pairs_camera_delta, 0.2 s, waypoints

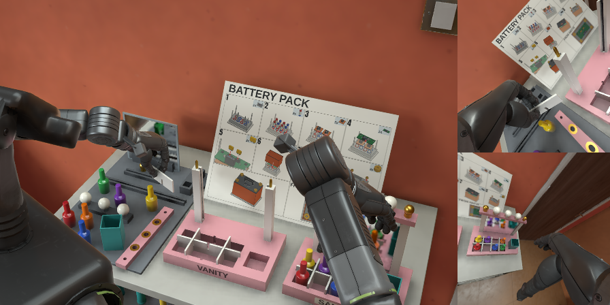R 206 137 985, 0 81 59, 85 -32 43, 96, tips 15 -12 123, 21 106 124, 4 106 125, -13 107 122, -28 104 102. L -180 47 1439, 6 77 64, -71 48 -51, 0, tips 15 -40 124, 24 -54 125, 6 -55 125, -10 -41 58, -22 -41 52. Camera 1039, -1 -80 -59

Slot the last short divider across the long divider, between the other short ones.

R: position x=+0 y=+0 z=+0 | L: position x=+6 y=+1 z=-42 rotation rx=-0.5 ry=+8.3 rz=+6.4 thumb thumb_x=+2 thumb_y=-13 thumb_z=-4 index index_x=-2 index_y=+6 index_z=-2 middle middle_x=+0 middle_y=+6 middle_z=-3 ring ring_x=+0 ring_y=+0 ring_z=+0 little little_x=+0 little_y=-1 little_z=-2
